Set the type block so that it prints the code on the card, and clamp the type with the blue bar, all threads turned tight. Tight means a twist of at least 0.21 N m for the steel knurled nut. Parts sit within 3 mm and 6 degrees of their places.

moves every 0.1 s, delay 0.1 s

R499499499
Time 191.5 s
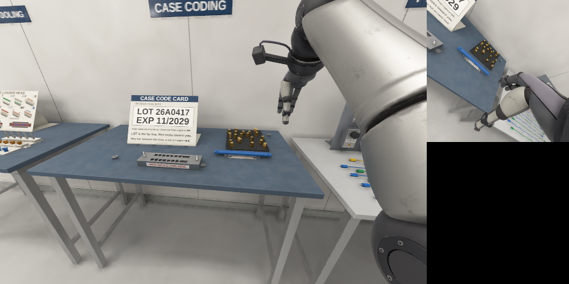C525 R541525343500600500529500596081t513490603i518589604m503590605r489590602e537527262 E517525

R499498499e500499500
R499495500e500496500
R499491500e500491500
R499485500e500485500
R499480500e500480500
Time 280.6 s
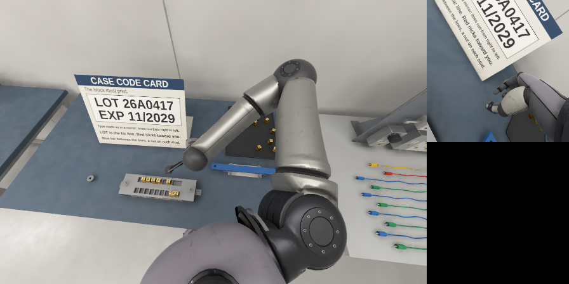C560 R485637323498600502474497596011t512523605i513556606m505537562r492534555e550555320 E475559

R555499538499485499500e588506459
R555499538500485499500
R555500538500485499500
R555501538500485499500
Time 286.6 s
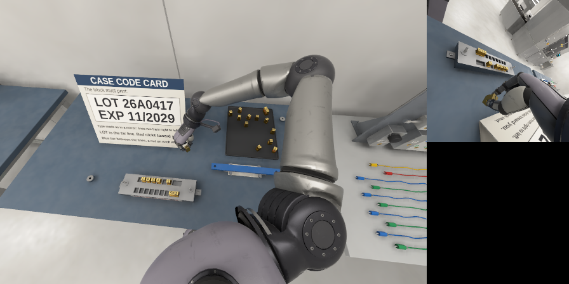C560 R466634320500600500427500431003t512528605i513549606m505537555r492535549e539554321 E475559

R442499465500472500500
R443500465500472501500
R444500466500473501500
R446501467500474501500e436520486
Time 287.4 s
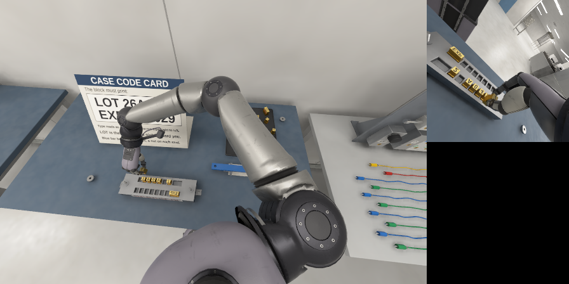C560 R429636298501600500483500402003t512528605i513549606m505537555r492535549e496565314 E475559

R486507491
R494507496500497501500
R499506499
R500505499
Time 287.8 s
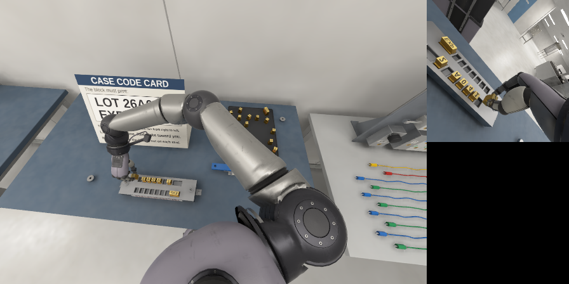C560 R424638295500600500491500400003t512528605i513549606m505537555r492535549e491568311 E475559

hold
R500501499
hold
hold
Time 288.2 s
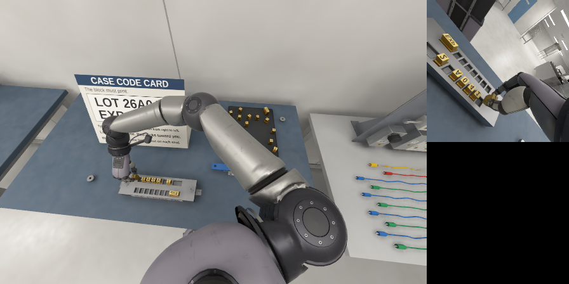C560 R424640295500600500491500400003t512528605i513549606m505537555r492535549e491569311 E475559

hold
R501499499
hold
R501499500
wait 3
R502501499499502500500
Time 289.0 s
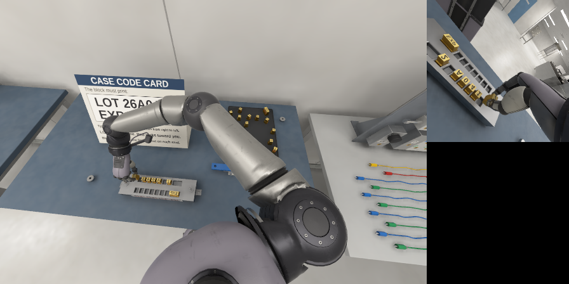C560 R424640295500600500491500400003t512528605i513549606m505537555r492535549e491569311 E475559

R503502500498504500500
R503504500498504500500
R502505500
R501507499
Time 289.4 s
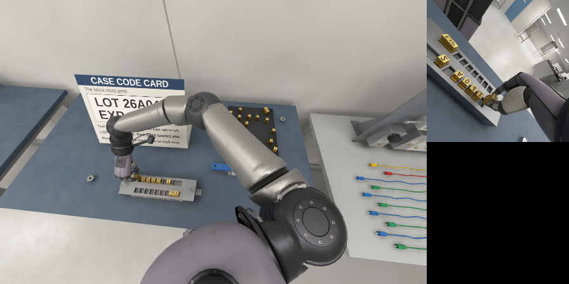C560 R425641295500600498487498401003t512528605i513549606m505537555r492535549e493570312 E475559

R500507499
R500507499
R500507499
R500507499
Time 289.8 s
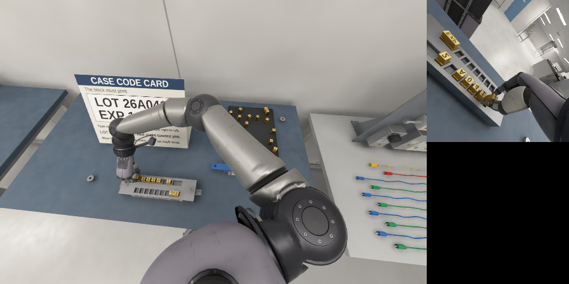C560 R425644296500600498487498401003t512528605i513549606m505537555r492535549e492571312 E475559

R500508499
R500508500
R500508500
R500505499
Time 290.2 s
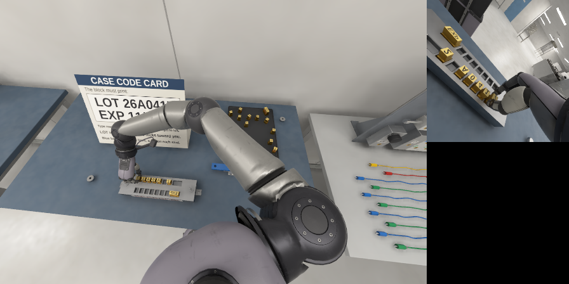C560 R425647296500600498487498401003t512528605i513549606m505537555r492535549e492573311 E475559

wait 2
R500500499t502506499i501494498
Rt500502500i500498500
Rt500499500i500501500
Rt500498500i500502500
Rt500497499i500503499
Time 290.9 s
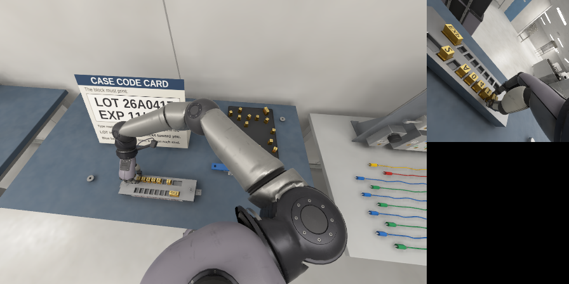C560 R425647296500600498487498401006t512526605i513551606m505537555r492535549e492574311 E475559

Rt500496500i499505500
Rt500496500i499506500m500499503r500499503
Rt500498500m500498504r500499504
Ri500502500m500500506r500499505
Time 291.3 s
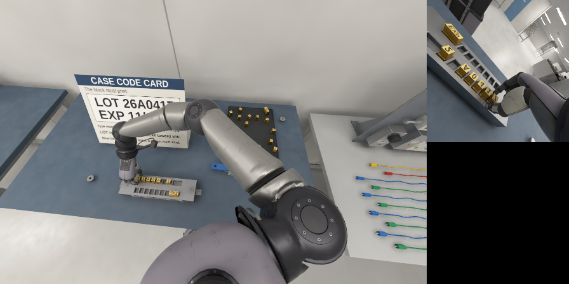C560 R425648296500600498487498401011t512522605i512556606m505536557r492534552e492574311 E475559

hold
Ri500499499m500501503r500500502
R500498499m500500502
R500496499
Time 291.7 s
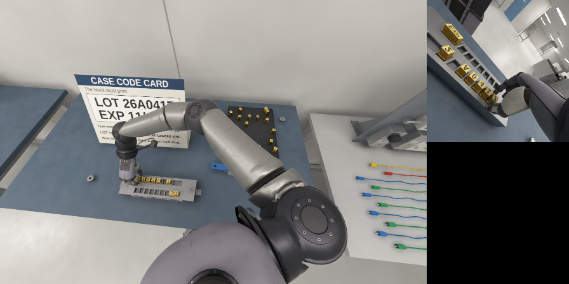C560 R425647296500600498487498401011t512523604i513555605m505536562r492534555e492574311 E475559

R500489499
R502483501500501500500
R511481507500509500500
R522483514500519500500
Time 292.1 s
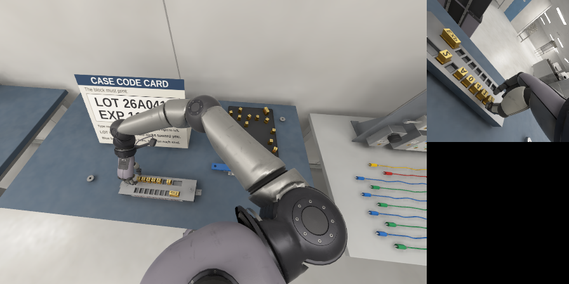C560 R427642297500600498481498402011t512523604i513556605m505536562r492534555e494570313 E475559

R534488521500529500500
R542491526500536500500
R547493529500540500500
R549494530500542500500
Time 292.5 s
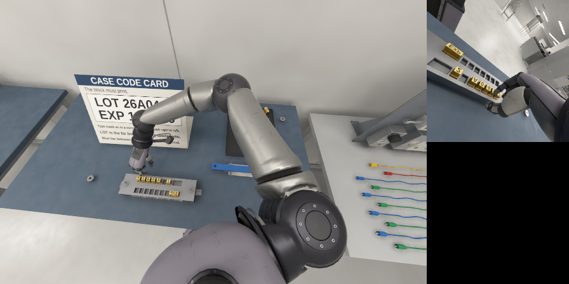C560 R442639307499600499441499419011t512523604i513556605m505536562r492534555e514560321 E475559

R549495530500543500500
R549496530500543500500
R549497530500543500500
R549497530500543500500
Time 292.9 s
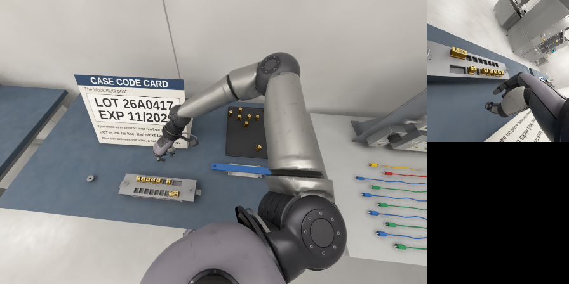C560 R457638317498600500411498455011t512523604i513556605m505536562r492534555e536550321 E475559

R549497530500543500500
R548498531500543500500
R548498531500543499500
R548499531500543499500
